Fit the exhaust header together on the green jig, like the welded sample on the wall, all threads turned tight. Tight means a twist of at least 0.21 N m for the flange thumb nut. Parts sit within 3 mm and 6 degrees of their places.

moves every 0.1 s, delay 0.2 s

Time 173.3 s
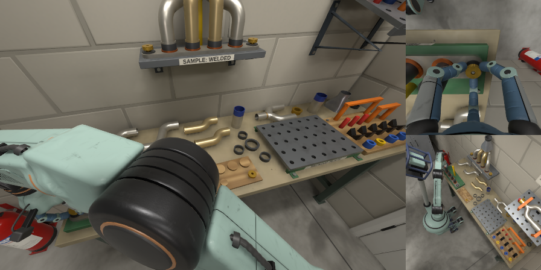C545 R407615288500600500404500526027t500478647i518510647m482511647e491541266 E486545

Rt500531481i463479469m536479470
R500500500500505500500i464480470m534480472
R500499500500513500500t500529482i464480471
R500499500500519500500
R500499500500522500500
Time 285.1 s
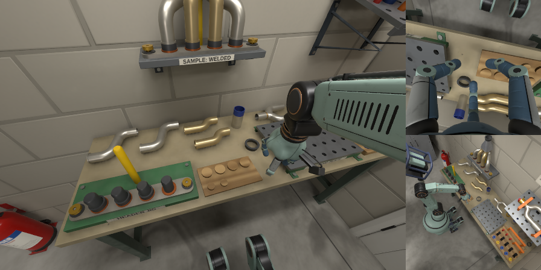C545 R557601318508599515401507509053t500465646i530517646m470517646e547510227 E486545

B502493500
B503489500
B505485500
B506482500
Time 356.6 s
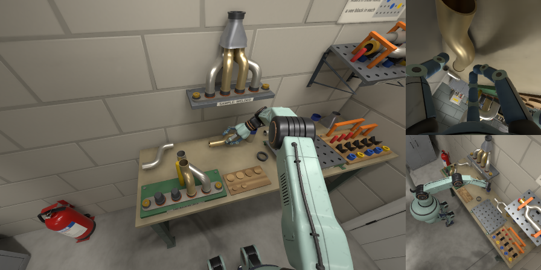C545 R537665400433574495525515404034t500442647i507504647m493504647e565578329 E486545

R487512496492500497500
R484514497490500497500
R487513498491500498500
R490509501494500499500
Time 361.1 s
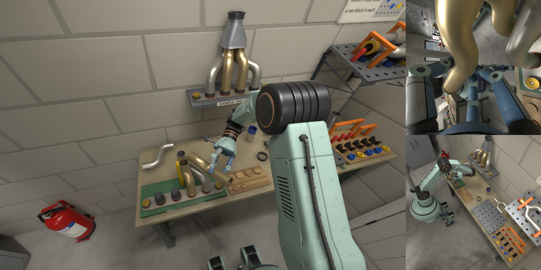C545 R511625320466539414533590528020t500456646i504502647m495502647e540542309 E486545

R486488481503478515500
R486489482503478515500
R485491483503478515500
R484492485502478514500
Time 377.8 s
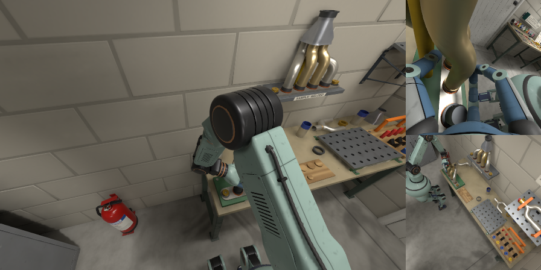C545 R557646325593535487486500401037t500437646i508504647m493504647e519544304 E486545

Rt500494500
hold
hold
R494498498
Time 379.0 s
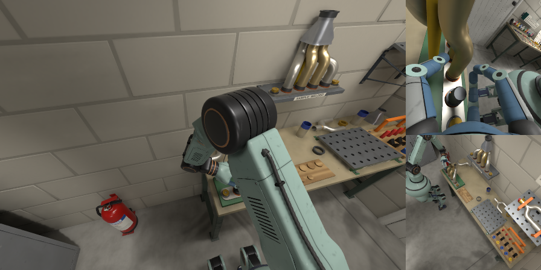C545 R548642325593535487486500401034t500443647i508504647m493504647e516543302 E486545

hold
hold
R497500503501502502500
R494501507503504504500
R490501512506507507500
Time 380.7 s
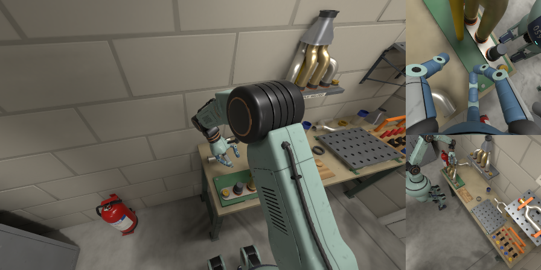C545 R532648352546584473429517431034t500443647i508504647m493504647e528542306 E486545

R495506523510513513500
R495507524511514513500
R494506524511514513500
R495506524511513512500
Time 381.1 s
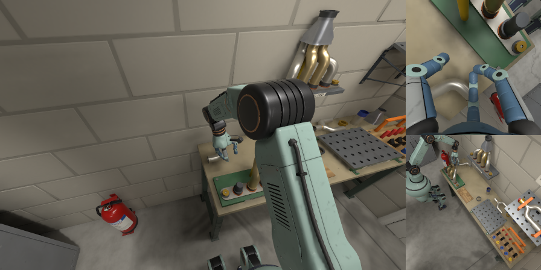C545 R529652362524595479414511450034t500443647i508504647m493504647e533541307 E486545

R494507524511514512500
R494507524512514512500
R494507524512514512500
R494507524511514512500
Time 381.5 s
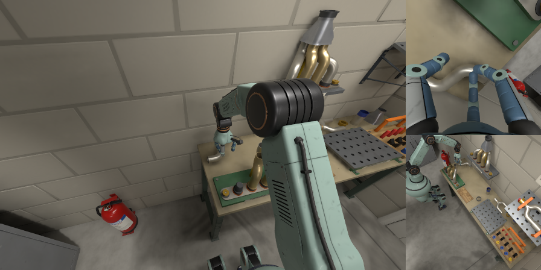C545 R526655373503600493405501470034t500443647i508504647m493504647e538542308 E486545

R493507525511514512500
R493507524511514512500
R494507522510513511500
R496505517508509509500
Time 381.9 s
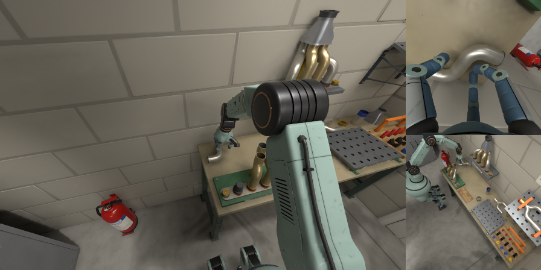C545 R522658384486598510401487490034t500443647i508504647m493504647e541543310 E486545

R498503511505506506500
R499502505
R499501501
hold
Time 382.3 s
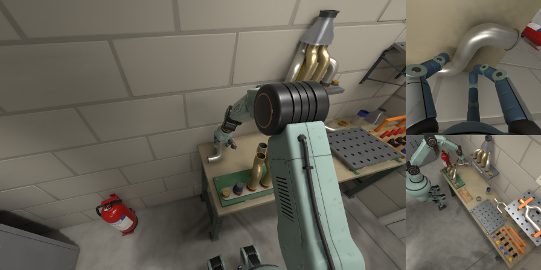C545 R521660390478596520402478499034t500443647i508504647m493504647e542544311 E486545

hold
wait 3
R499509499501501501500
R498518498501502502500
R497521500
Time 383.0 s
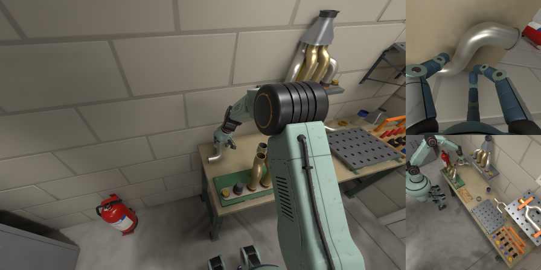C545 R521660390478595520402478499034t500443647i508504647m493504647e542545312 E486545

R497519503500500501500
R499515503
R502509502
R502504500
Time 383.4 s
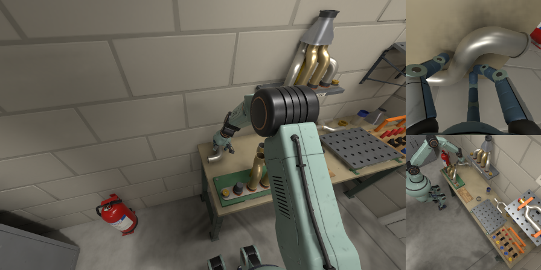C545 R519669390476595520403476500034t500443647i508504647m493504647e541549315 E486545

hold
Rt500499500
Rt500498499
Rt500506500i496498500m504498500
hold
Rt500506500
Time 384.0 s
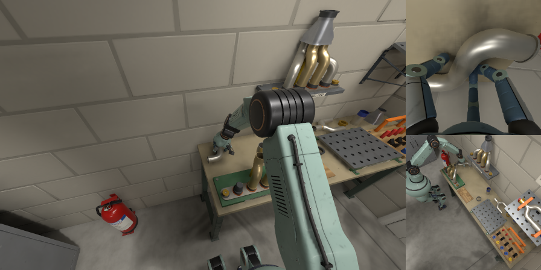C545 R520670391476595521403476500034t500442646i508504647m493504647e541550316 E486545

Rt500505500
Rt500505500
Rt500505500
Rt500505500
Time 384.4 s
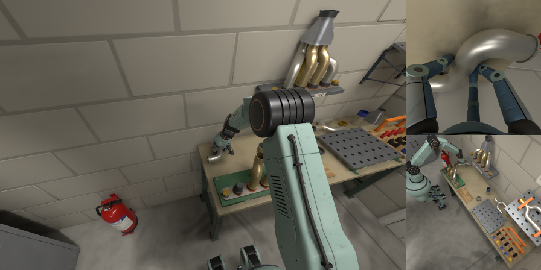C545 R520670390476595521403476500027t500450647i507503648m494503648e541550316 E486545

Rt500506499i489495494m511494494
Rt500519496i475487481m525486481
Rt500531491i465480466m535480466
Rt500534489i463480462m537480462
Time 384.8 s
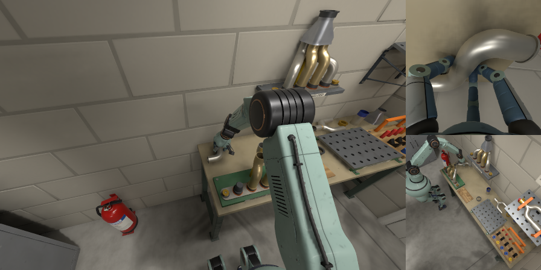C545 R520670390476595521403476500022t500454646i505502647m495502647e541550316 E486545

R500499500t500534489i462480462m537480462
R500494500t500534489m537480462
R500487499500500499500
R502477496499501496500
R503469492499502493500
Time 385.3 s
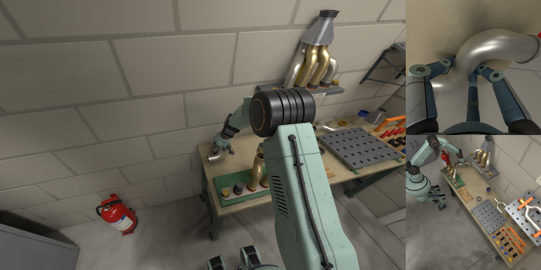C545 R520668390477595521403476500021t500455646i505501647m496501647e541549314 E486545

R504470488498503490500
R506478484497504487500
R507484482496505484500
R507485481497506482500
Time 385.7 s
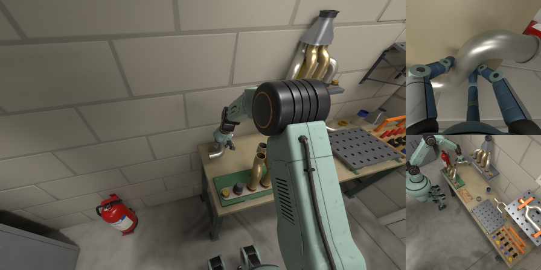C545 R522657385491598518401490505021t500455646i505501647m496501647e539541308 E486545

R507486480497506482500
R507486481497506482500
R507486482497506481500
R507486481498506481500
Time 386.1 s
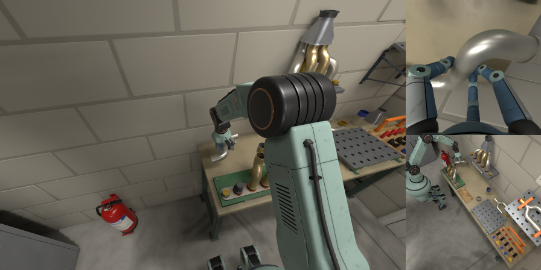C545 R526651377518597514402516513021t500455646i505501647m496502647e534537303 E486545

R507486481498505481500
R507486481498505481500
R507487482498506481500
R507488481498506481500
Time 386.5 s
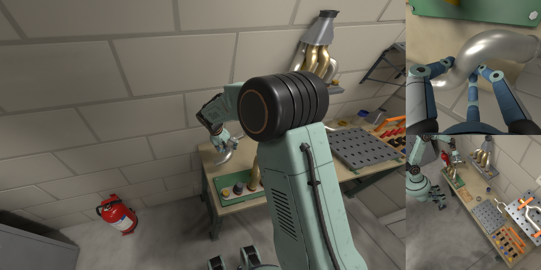C545 R530645369545589509412542520021t500455646i505502647m496502647e529536300 E486545

R506489481498505482500
R506490481498505482500
R506490481498506481500
R506491481498506481500
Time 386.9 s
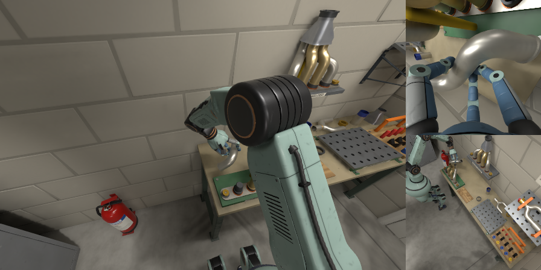C545 R534640361568574503428565526020t500456646i505502647m496502647e524538300 E486545

R507491481499505482500
R508491482499505482500
R509491482499505482500
R509492482498506482500
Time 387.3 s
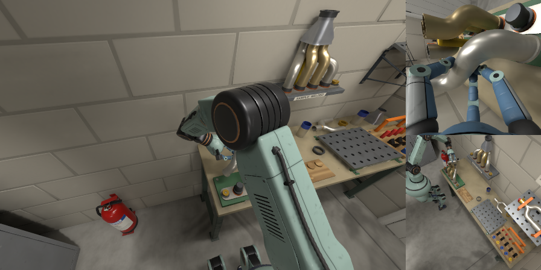C545 R538635352585553496451582530020t500456646i505502647m496502647e519542302 E486545

R509491483498506482500
R510492484499505481500
R511496484499505482500
R510500486499505484500
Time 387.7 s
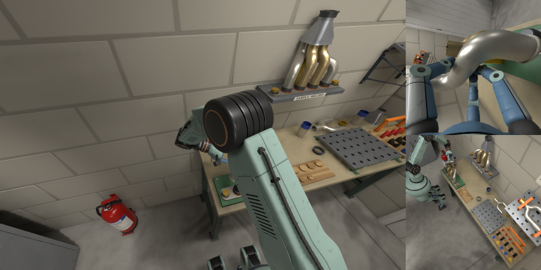C545 R542631345595527488477592531020t500456646i505502647m496502647e515548305 E486545

R506505491499503490500
R503508497
R501505499500500499500
hold
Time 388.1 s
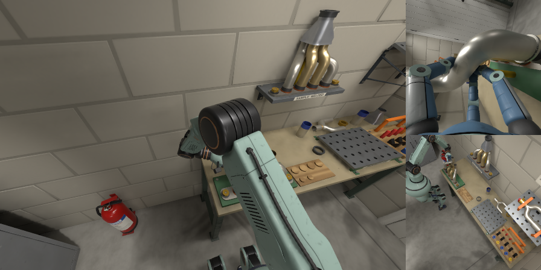C545 R545632341598512483493595531020t500456646i505502647m496503647e513554309 E486545

hold
hold
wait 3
R500501500
R500504501500499501500
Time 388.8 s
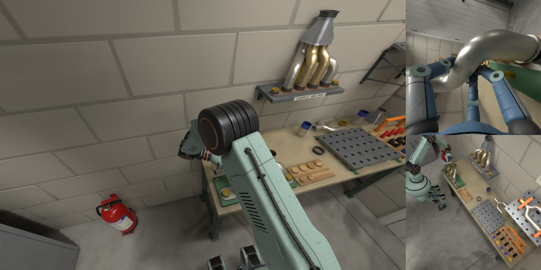C545 R545633340598512483493595531020t500456646i505502647m496503647e513554309 E486545

R499508501501499502500
R499511500501499502500
R500511500
R500509500
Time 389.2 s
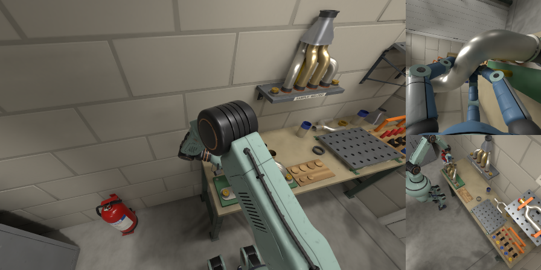C545 R545636341598514485491594532020t500456646i505502647m496503647e513556310 E486545

R501510500500501500500
R501511500500502500500
R502513500500505500500
R503515500500507500500
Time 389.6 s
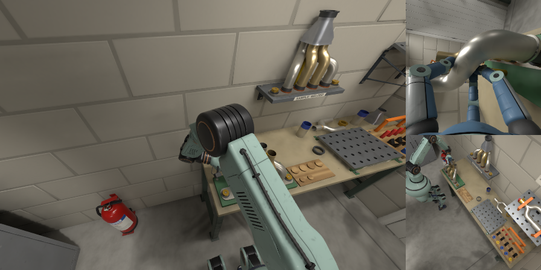C545 R546641341598514483491594532020t500456646i505502647m496503647e512559312 E486545

R504514499500507500500
R505511499500507500500
R503506500499504501500
R501503501498501502500
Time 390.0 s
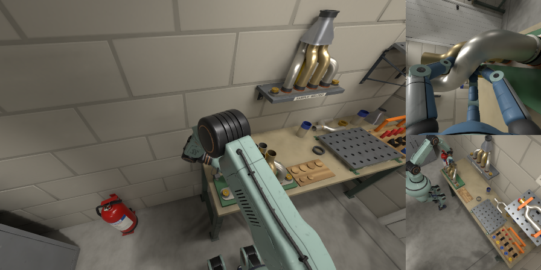C545 R547647340595514473495594533020t500456646i505502647m496503647e513566316 E486545

R500502501498499501500
R500501501499499501500
hold
R500501500500500500500
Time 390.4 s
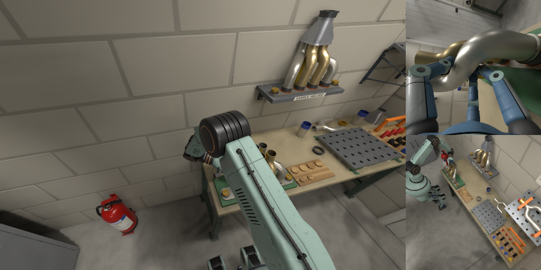C545 R547648341595515473493595530020t500456646i505502647m496502647e514566316 E486545

hold
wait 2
Rt500484500i493497495m506497495
Rt500473499i502502500m497502500
R500501500t500470497
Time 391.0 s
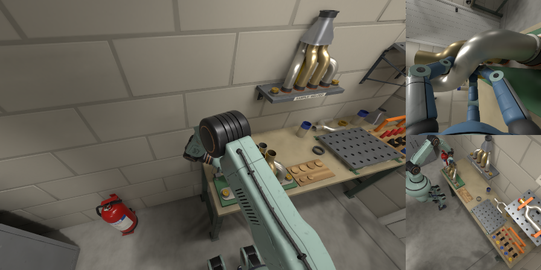C545 R547648341595515473493595530021t500455646i505502647m496502647e513566316 E486545

Rt500486498
Rt500506501
Rt500513502
Rt500511502
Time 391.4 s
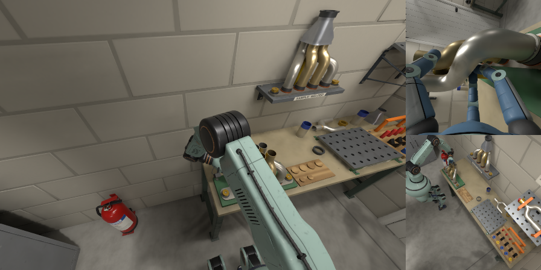C545 R547648341595515473493595530043t500428644i507504647m492504647e513567316 E486545

Rt500506501
hold
hold
R495502502
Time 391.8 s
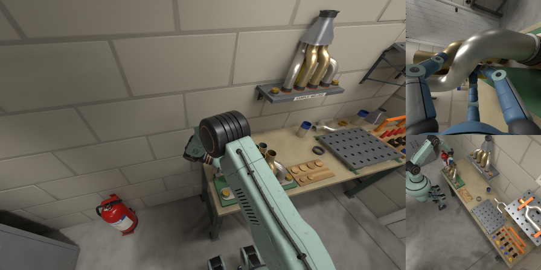C545 R547648341595515473493595530035t500441647i508504647m492504647e513567316 E486545

R488503505
R479500507
R474497508
R483498505
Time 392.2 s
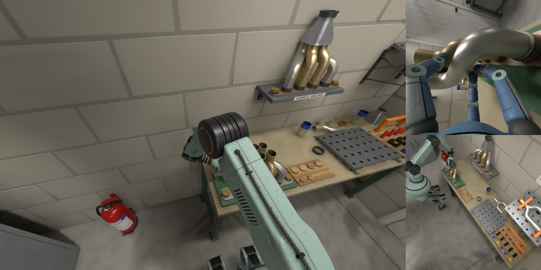C545 R544649342595515472493595530034t500442647i508504647m492504647e511569316 E486545

hold
R500500500
hold
hold
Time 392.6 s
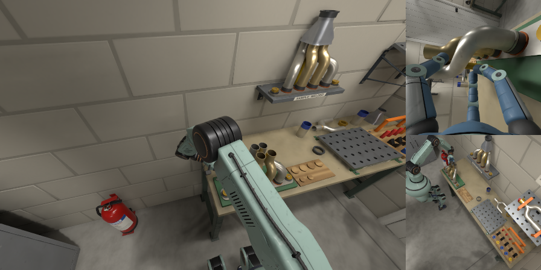C545 R538648344595515473493595530034t500442647i507504647m492504647e509571316 E486545

hold
hold
R500495501500500503500
R499489503499499506500
R498481505499497511500
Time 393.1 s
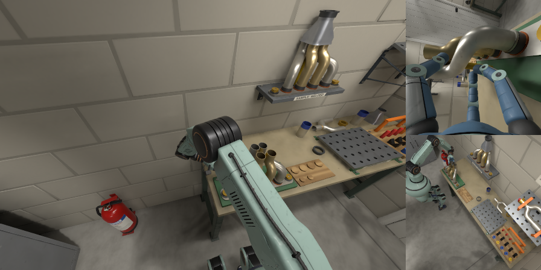C545 R538647344595517473492595530034t500442647i508504647m492504647e509569316 E486545

R498473507499496515500
R499470507499495517500
R500469508499495518500
R502469507499495518500
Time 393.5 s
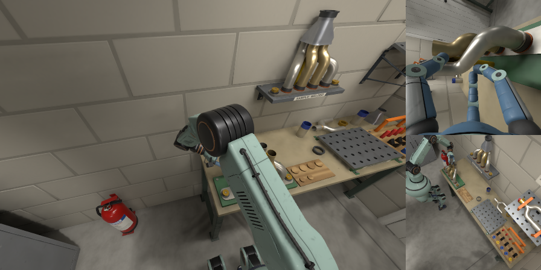C545 R537637347591536478470592527034t500442647i508504647m492504647e514554309 E486545

R504470506499495518500
R507471504499495518500
R510472503499494519500
R514474502499494519500
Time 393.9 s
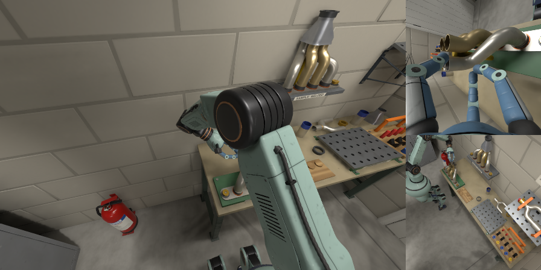C545 R538625350579559483445580522034t500442647i508504647m492504647e524537299 E486545

R517476500498495518500
R519478499499495518500
R522480499499495518500
R525482498499494518500
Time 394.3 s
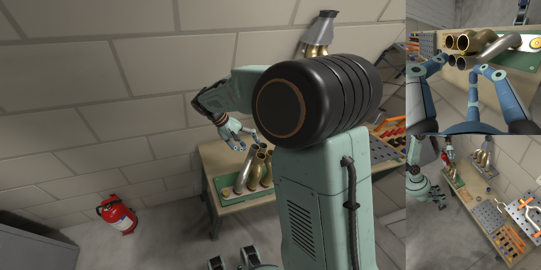C545 R545615350560579488422561515034t500442647i508504647m492504647e536524287 E486545

R526485498499494518500
R528488498499495518500
R529490499500494518500
R529494500500494518500
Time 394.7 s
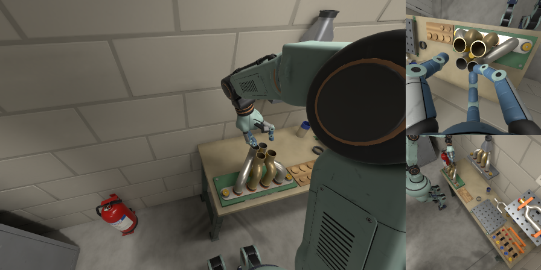C545 R556609349537593490407537507034t500442647i508504647m492504647e545517276 E486545

R530497500500494518500
R530501501500494518500
R529503500500493517500
R526505500500493517500
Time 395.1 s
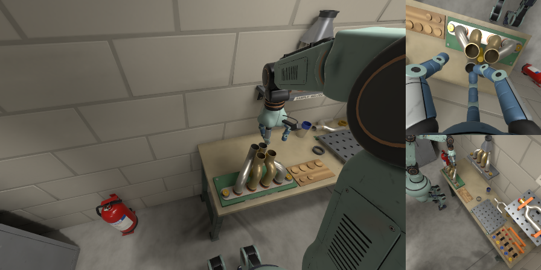C545 R568608349510599492401510499034t500442647i508504647m492504647e550516273 E486545

R524507500499494518500
R522509499499494518500
R520511498499493518500
R516512497499493518500
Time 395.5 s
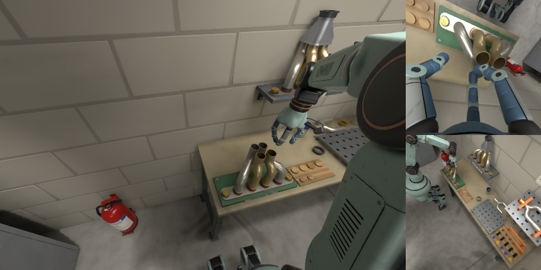C545 R578610349484598491402483490034t500442647i508504647m492504647e558519279 E486545

R514514497500494518500
R510517496501495517500
R505519495501495515500
R499517496501497509500
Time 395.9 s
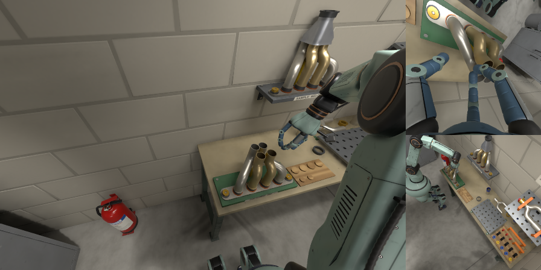C545 R583616347458590488412457481034t500442647i508504647m492504647e567524287 E486545

R496513497
hold
R499502500
hold
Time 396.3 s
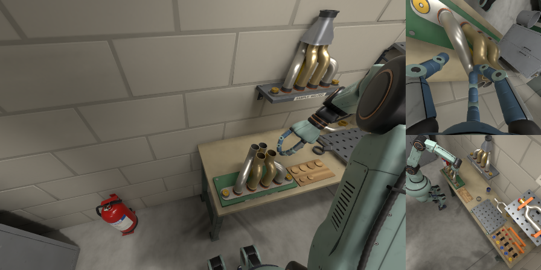C545 R582622346451587488416450478034t500442647i508504647m492504647e570527290 E486545

R500500500
hold
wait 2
R495501499
R491502498
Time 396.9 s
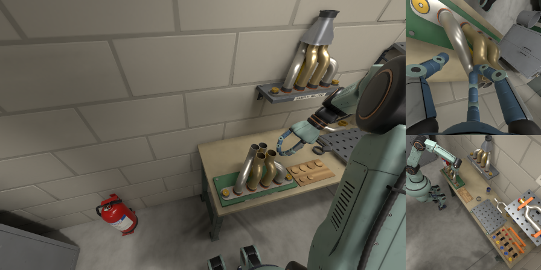C545 R582622346452587488416450478034t500442647i508504647m492504647e570527290 E486545

R491501498
R493500499
R495500499
R496500499
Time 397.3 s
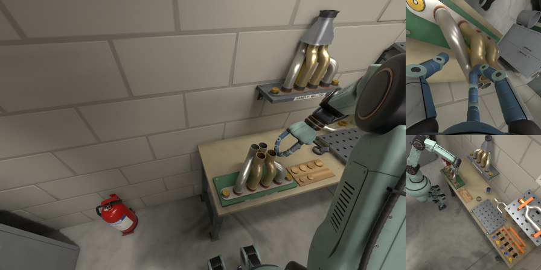C545 R579622346452587488416450478034t500442647i508504647m492504647e569526289 E486545

R496500499
R496500499m502500499
hold
hold
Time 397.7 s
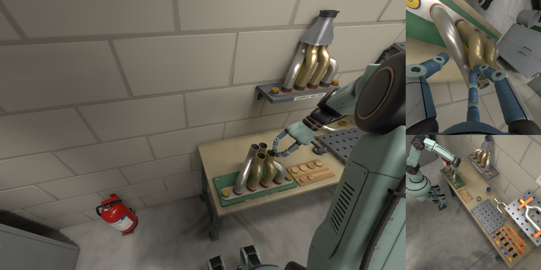C545 R577622345452587488416450478034t500442647i507504647m492504647e567525288 E486545

R503500501
R506499502m501500500
R508498502
R507498501m501500500
